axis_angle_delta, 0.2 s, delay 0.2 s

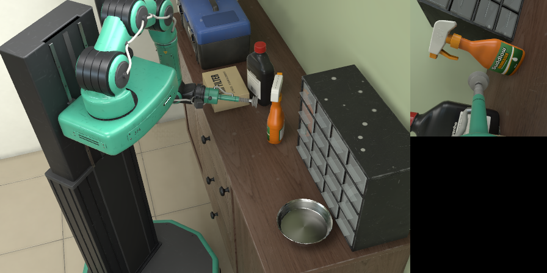R 258 432 102, 90 41 -15, 5 -44 -90, 40. Camera 833 -687 1185, -42 58 -70, 85 51 -8

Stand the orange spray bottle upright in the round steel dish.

position: 1.6 -3.3 -0.6; rotation: -0.41 -0.05 -0.91 10.7
